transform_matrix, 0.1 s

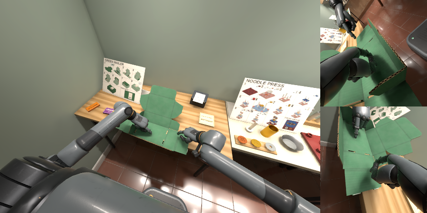R 444 -37 845, 2 2 -100, 67 74 3, 0, tips 36 77 94, 29 110 121, 6 40 65, -13 38 60. L 456 255 819, 18 6 -98, -2 100 6, 0, tips 35 -78 94, 30 -110 121, 6 -40 65, -13 -38 60. Head 18 47. Camera 123 25 1454, 65 21 -73, 31 -95 0
right matrix: -0.740 0.672 0.021 0.444 0.673 0.740 0.015 -0.037 -0.006 0.026 -1.000 0.845; gripper: 0.000; thumb: 0.036 0.077 0.094; index: 0.029 0.110 0.121; middle: 0.006 0.040 0.065; ring: -0.013 0.038 0.060
left matrix: -0.983 -0.023 0.180 0.456 -0.013 0.998 0.058 0.255 -0.181 0.055 -0.982 0.819; gripper: 0.000; thumb: 0.035 -0.078 0.094; index: 0.030 -0.110 0.121; middle: 0.006 -0.040 0.065; ring: -0.013 -0.038 0.060
head: 0.312 0.820

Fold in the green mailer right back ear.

right matrix: -0.643 0.766 0.022 0.474 0.766 0.643 -0.014 -0.043 -0.025 0.008 -1.000 0.828; index: 0.029 0.109 0.121
left matrix: -0.984 -0.026 0.175 0.455 -0.008 0.995 0.100 0.255 -0.177 0.097 -0.979 0.809; index: 0.030 -0.110 0.120; middle: 0.006 -0.041 0.065
